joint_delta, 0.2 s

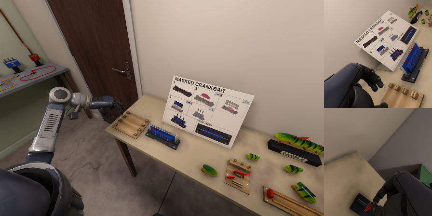R joints 75 83 -79 50 45 -78 66, 431 -729 142, 0 1 -100, 0 -100 -1, 0, tips 15 39 123, 16 56 125, 7 45 63, -10 43 56, -22 42 51. L joints 77 55 -53 83 96 -86 -56, 482 360 163, 21 -26 -94, -61 72 -34, 30, tips 15 -24 124, 24 -69 125, 6 -70 125, -10 -40 66, -21 -39 60. Torso joints 586. Base. Camera 113 21 614, 71 19 -67, 26 -97 0

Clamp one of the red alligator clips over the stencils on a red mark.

R512498488602512461531500t504521491i504478490m500500501r500500500l500500500 L500499500499500500499500t500500500i500500500m500500500r500500500l501500500
